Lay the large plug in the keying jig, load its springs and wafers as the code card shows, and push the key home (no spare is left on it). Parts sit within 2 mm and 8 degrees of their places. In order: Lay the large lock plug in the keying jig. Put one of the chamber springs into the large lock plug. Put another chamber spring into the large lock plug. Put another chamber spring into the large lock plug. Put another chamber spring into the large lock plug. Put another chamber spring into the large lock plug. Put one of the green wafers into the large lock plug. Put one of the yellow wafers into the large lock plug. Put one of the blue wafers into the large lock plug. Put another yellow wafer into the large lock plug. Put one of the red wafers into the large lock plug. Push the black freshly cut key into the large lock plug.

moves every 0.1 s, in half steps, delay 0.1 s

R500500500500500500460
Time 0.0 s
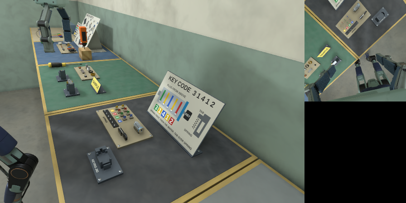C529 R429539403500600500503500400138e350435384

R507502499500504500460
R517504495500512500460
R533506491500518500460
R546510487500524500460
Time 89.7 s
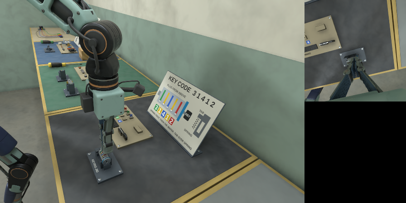C529 R478588343500600500552500414001e403475354

hold
R500500500
R500504500499500499500
R500506500
R500508500
R500510500
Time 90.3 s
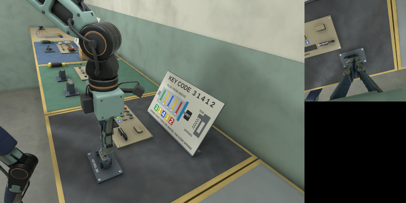C529 R479589343501600499552499415001e403475355

R500510500
R500508500
R500508500
R500506500
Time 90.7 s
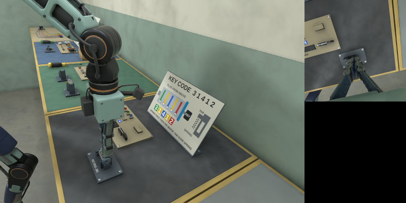C529 R479591343501600499552499415001e404476354

hold
hold
R500500500500500500510
R500500500500500500503
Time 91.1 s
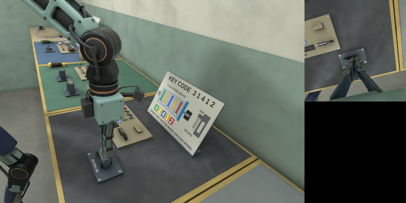C529 R479592343501600499552499415001e404476354

hold
R500496500
R500490500
R500484500
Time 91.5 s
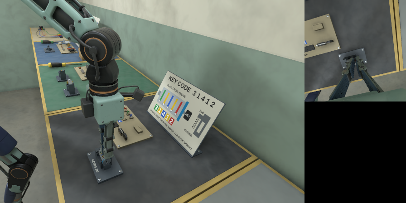C529 R479591343501600499552499415008e404476354

R500482500500502500500
R500482503500510500500
R503486506500518500500
R504490513500528500500
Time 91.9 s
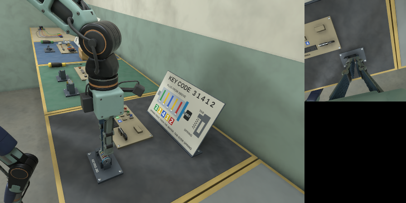C529 R479588343501600499549499413008e403474355

R507492519500534500500
R508492523500536500500
R509494527500538500500
R510498529500538500500
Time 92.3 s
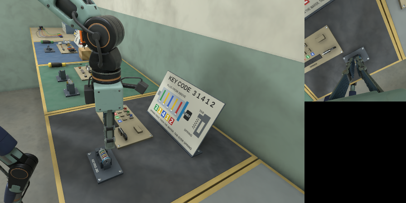C529 R480586347501600499527499404008e403473359

R510500529500538500500
R508500529500538500500
R509500530501536501500
R510502529500536500500
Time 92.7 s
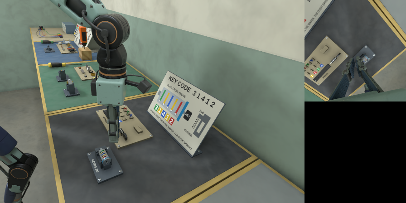C529 R482585353501600499498499400008e405474365

R510504529500538500500
R509502530500538500500
R510504529500538500500
R509508527501536499500
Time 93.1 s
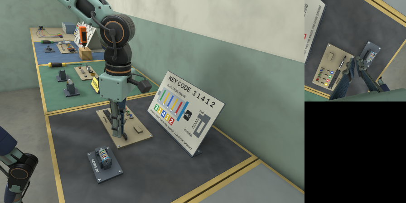C529 R484586360500600499470499405008e407476370

R509508527501536499500
R509508527500536500500
R509512527500536500500
R508514523500538500500
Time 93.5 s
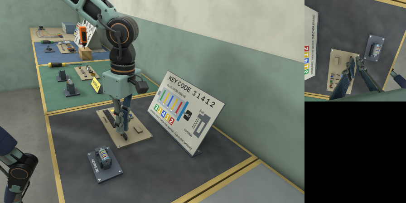C529 R486587366500600500444500417008e409478375

R505514520500538500500
R505514514500536500500
R503514509500532500500
R500510503500526500500
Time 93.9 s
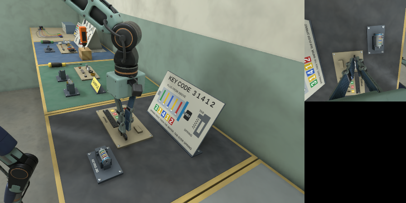C529 R487591370500600500423500436008e410480379

R500506503500518500500
R500502500500510500500
hold
hold
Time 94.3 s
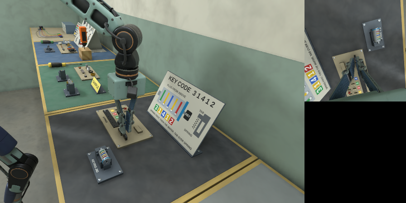C529 R488592371500600500415500448008e411481380

R500500500
R500502500500500500510
R500504500500500497500
R500506500
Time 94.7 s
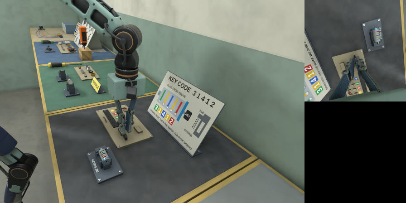C529 R488592371500600500414500448013e411481380

R500510500
R500518500
R500522500
R500522500
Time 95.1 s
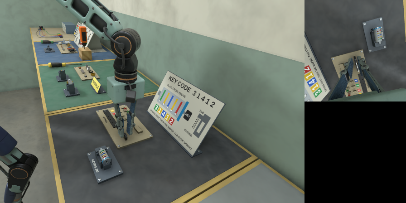C529 R487595371501600500414501448018e411482380

R500520500
R500516500
R500512500
R500508500
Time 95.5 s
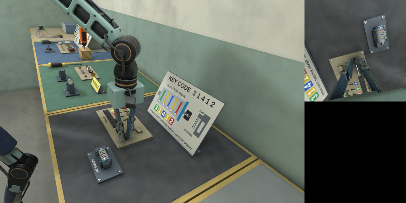C529 R487599371501600500414501448018e412484380

hold
hold
hold
R500500500500500500482
hold
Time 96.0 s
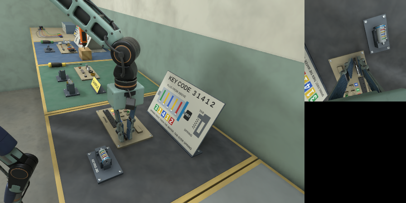C529 R487600371501600500414501448018e413485380

hold
hold
hold
hold
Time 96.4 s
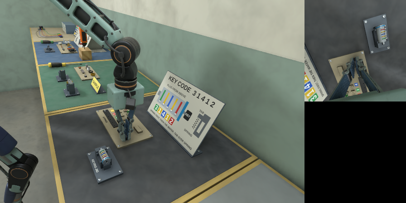C529 R487600371501600500414501448006e413485380

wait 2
R500496500
R500490500
R500484500
R500480497
R500476492
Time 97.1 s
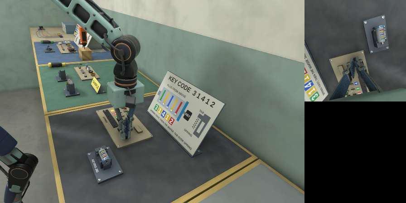C529 R488598371501600500414501448006e412484380

R501474480
R500476462
R499478446
R498482431
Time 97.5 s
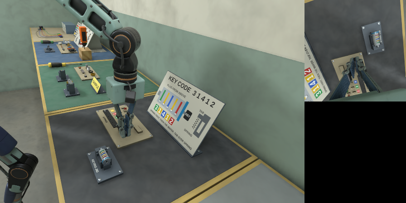C529 R488593366501600500414501448006e411481378

R500484421
R501490417
R500494415
R500498415
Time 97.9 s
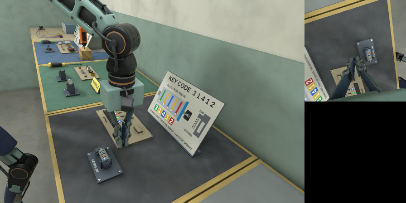C529 R487589349501600500414501448006e410482369

R500500418
R499504429
R500506442
R500512459
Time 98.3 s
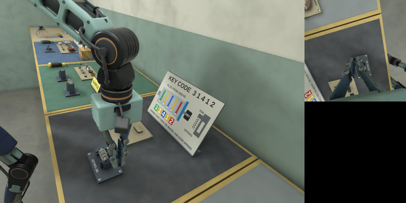C529 R487589332501600500414501448006e411486360

R499516473
R499516487499500501500
R500516497
R501516501
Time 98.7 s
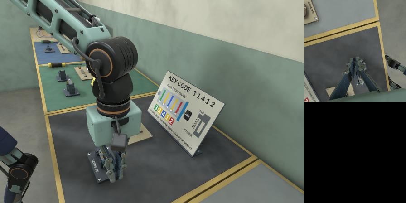C529 R487592325500600500414500448006e412490356

R501514501
R500512500
R500510500
R500508500
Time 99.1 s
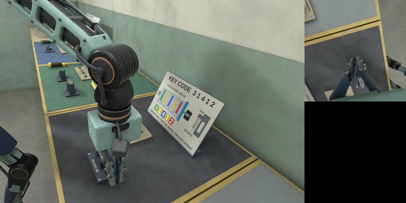C529 R487596325500600500414500448006e412492356

hold
hold
R500500500
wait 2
R499500501
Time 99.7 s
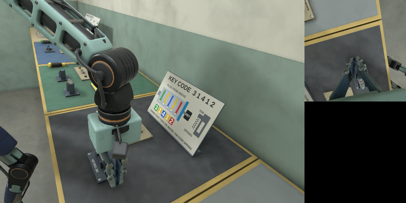C529 R487597325500600500414500448006e413493356

R497500506
R495500510
R494500511
R494500508
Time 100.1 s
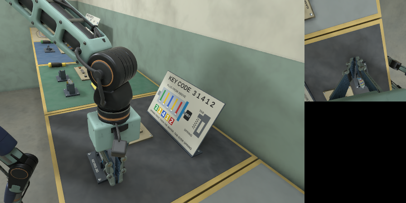C529 R487597327500600500414500448006e412491357

R494500508
R494500508
R494500508
R495500510
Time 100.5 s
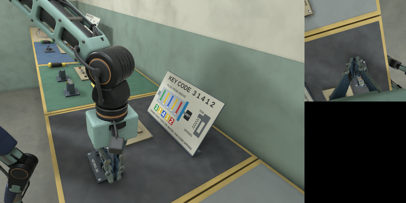C529 R485597329500600500414500448006e412489358

R494500511
R494500511
R494500508
R494500508
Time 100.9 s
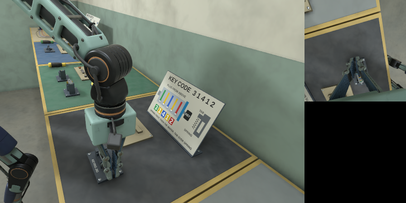C529 R484597331500600500414500448006e411487359

R494500508
R494500508
R495500510
R494500511
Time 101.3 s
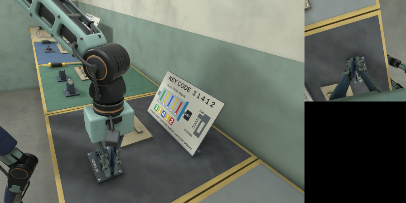C529 R483597333500600500414500448006e411486361

R493500510
R494500508
R495500510
R495500510
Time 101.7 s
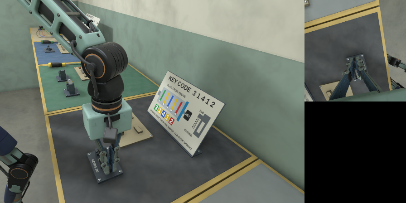C529 R481597335500600500414500448006e410484362

R496500507
hold
R497500503
hold
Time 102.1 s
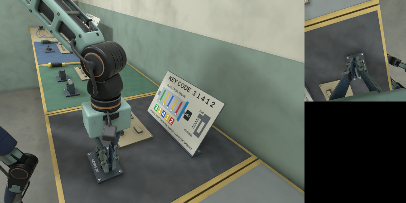C529 R481597336500600499414500448006e410483363

hold
R500500500500500500500
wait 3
R500500500500500500514
hold
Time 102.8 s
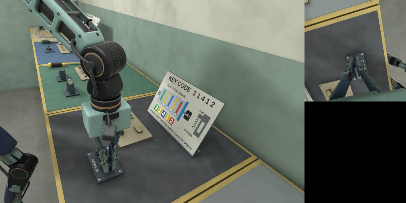C529 R481597336501600499414500448006e410483363

hold
hold
R500498500
R499494501
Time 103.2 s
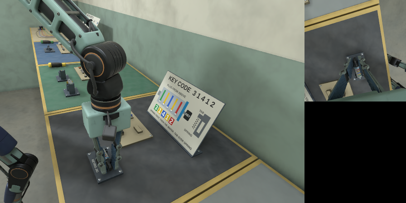C529 R481597336500600499414500448020e410483363

R497490503
R499486501
R500482500
R500478500
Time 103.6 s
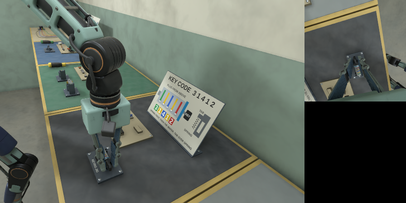C529 R481594336501600499414500448020e409481363

R499472499
R497468494
R496462490
R493456487
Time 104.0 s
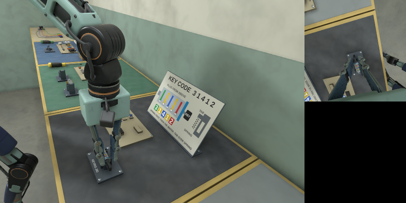C529 R480588336501600499414500448020e407478363

R493448484
R491448484
R492450486
R493458487
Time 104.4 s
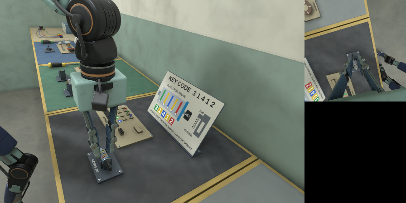C529 R478577332501600499414500448020e404473363

R495466489
R495476491
R497484494
hold
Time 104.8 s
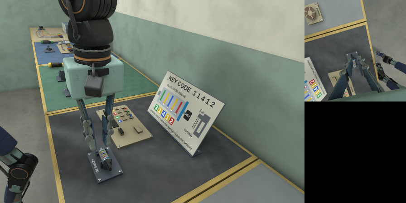C529 R477570330501600499415500448020e401469362

hold
hold
hold
hold
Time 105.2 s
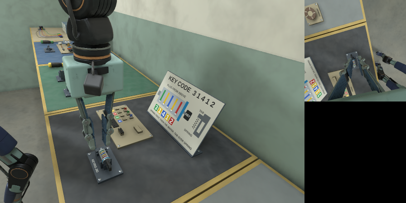C529 R477570330501600499414500448020e401469362

hold
hold
hold
hold
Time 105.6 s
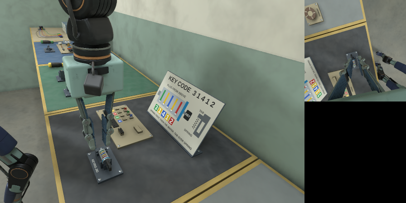C529 R477570330500600499414500448020e401469362

done
